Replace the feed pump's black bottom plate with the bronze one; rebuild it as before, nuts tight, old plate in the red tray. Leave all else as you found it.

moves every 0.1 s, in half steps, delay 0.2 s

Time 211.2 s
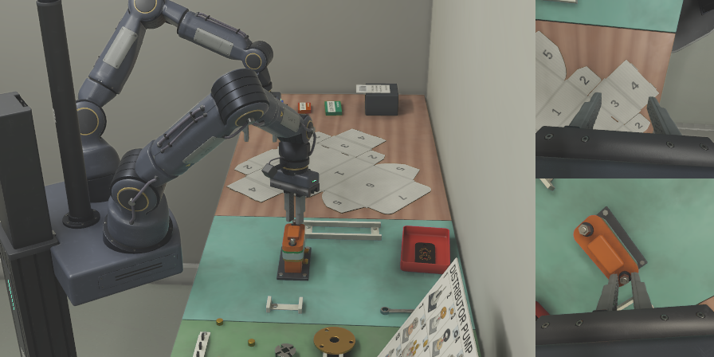C526 R509737672499600491421505562018e482636617 L489717748500600500401500510065e419630769

hold
hold
hold
R497498500501546496500
R497498500499594492500
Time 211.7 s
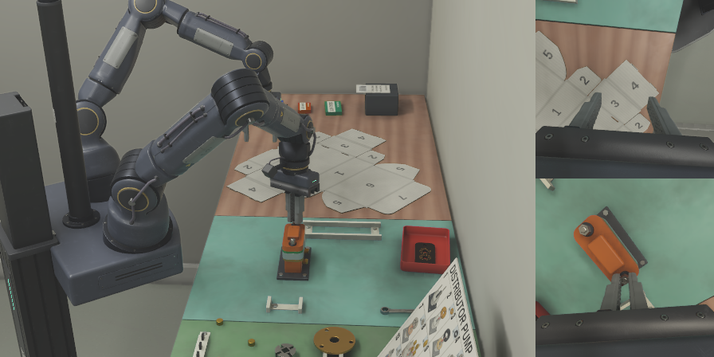C526 R509737672499600491422505562011e482636617 L489717748500600500401500510065e419630769

R497498500499614489500
R497498500497612487500e493486518
R497498500496612489500
R497498500496614489500
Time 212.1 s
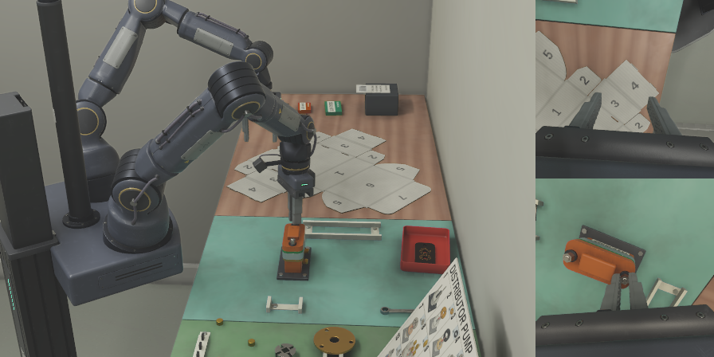C526 R509737672498600492485507599011e480633620 L489717748500600500401500510065e419630769

R497498500496614489500
R497498500496612489500
R498498499496614489500
R498498499496612489500
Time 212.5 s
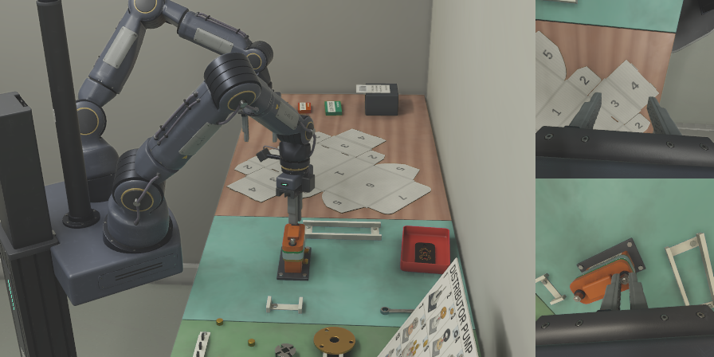C526 R509737672499600492563507577011e478629624 L489717748500600500401500510065e419630769

R498498499498612490500
R498498499499612489500
R497498500499614489500e493492515
R497498500497614487500
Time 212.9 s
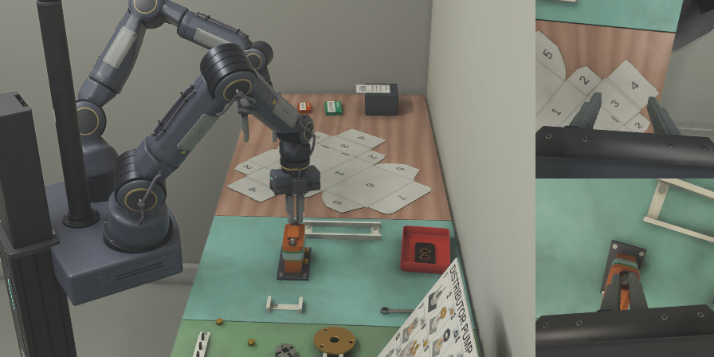C526 R509737672499600492600502505011e476627629 L489718749500600500401500510065e419630769

R497498500499614489500
R497498500499612489500
R497498500496614489500
R497498500496614489500
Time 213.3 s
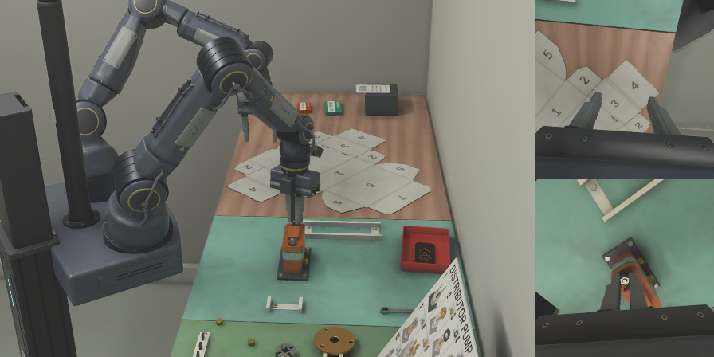C526 R510737672498600492571496430011e474625632 L489717748500600500401500510065e419630769

R497498500497614487500
R497498500497616487500
R497498500498612490500
R497498500498614490500
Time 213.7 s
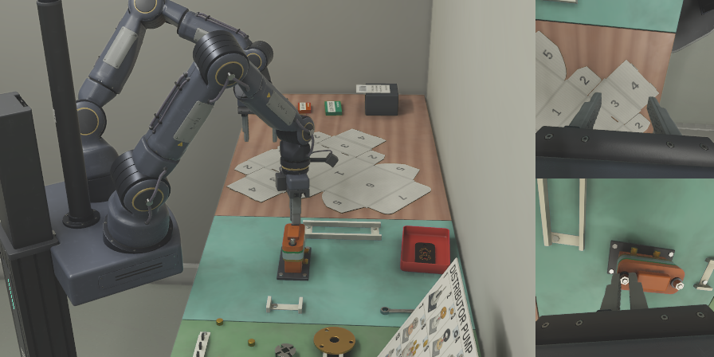C526 R510737672499600492495492400011e472623637 L489717748500600500401500510065e419630769

R497498500496614489500e494494521
R497498500496614489500
R497498500496612489500
R497498500498612490500
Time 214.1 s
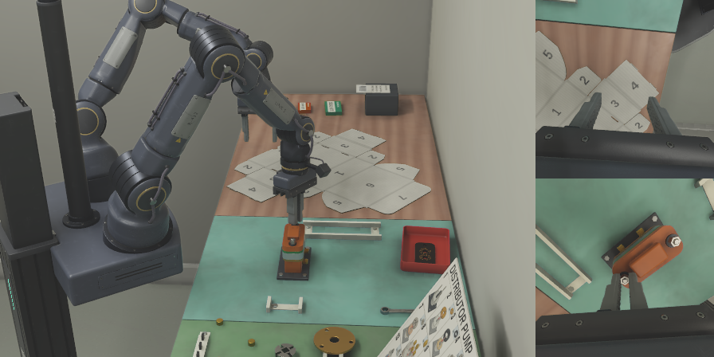C526 R510737672498600492422493438011e470621641 L489717748500600500401500510065e419630769

R497498500499612489500
R497498500499614489500
R497498500497612487500
R497498500497604487510
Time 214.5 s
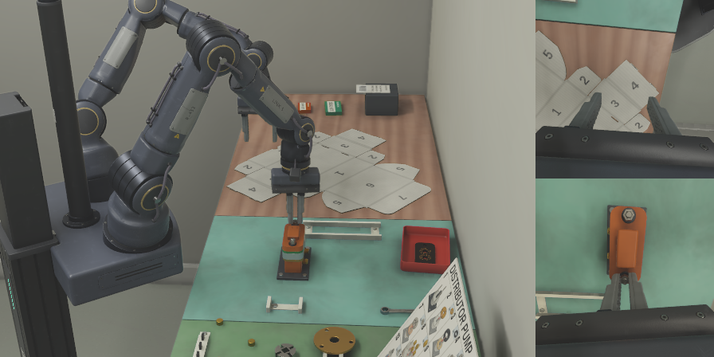C526 R509737672498600492401499517011e467620647 L489717748500600500401500510065e419630769

R499496502499568492507
R499494502
hold
hold
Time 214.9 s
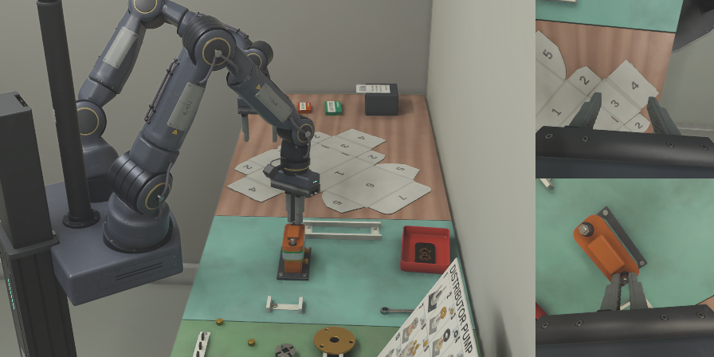C526 R510737672498600492422504562021e465619651 L489717749500600500401500510065e419630769

hold
hold
hold
R498498499500454503500
R498500499499408507500
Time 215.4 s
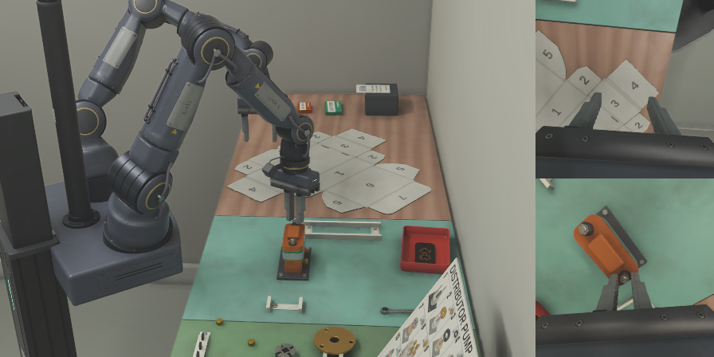C526 R510737672499600492422504562018e465619651 L489717749500600500401500510065e419630769

R497500497500390510500
R497498500502388510500
R497498500502386510500
R498498499501386511500
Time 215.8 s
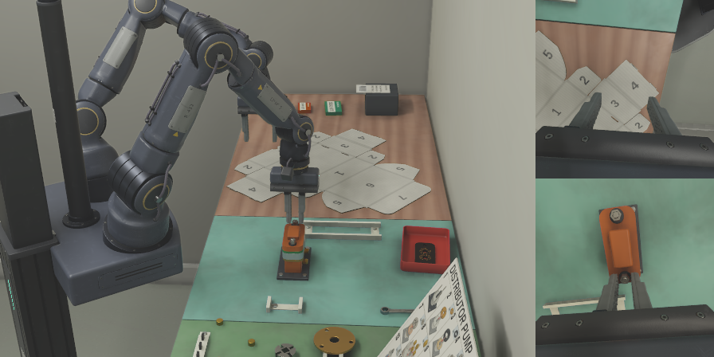C526 R509737672499600491400498492018e467620646 L489717749500600500401500510065e419630769

R497500500501386511500
R497500500502388510500
R497500500501388508500
R498500499501394508482
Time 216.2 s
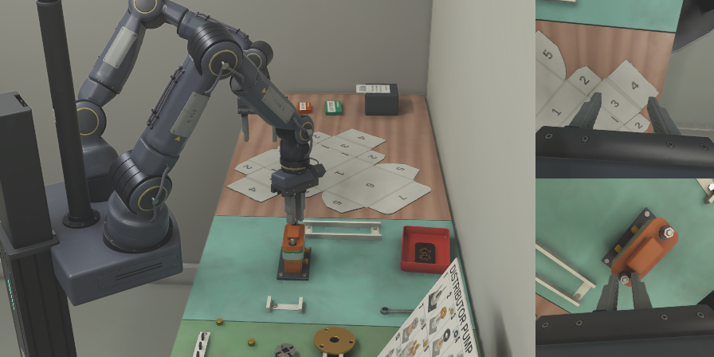C526 R509737672499600491439492421018e470621641 L489717749500600500401500510065e419630769

R498500499501432506500
hold
R499498502500496500500
hold
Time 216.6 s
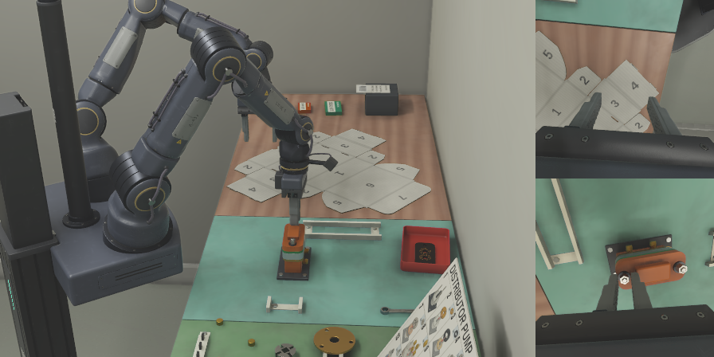C526 R509737672499600491486491401018e471622639 L489717748500600500401500510065e419630769

hold
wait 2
R498498499500534497500
R498498499499568494500
R498498499499582492500e496498512
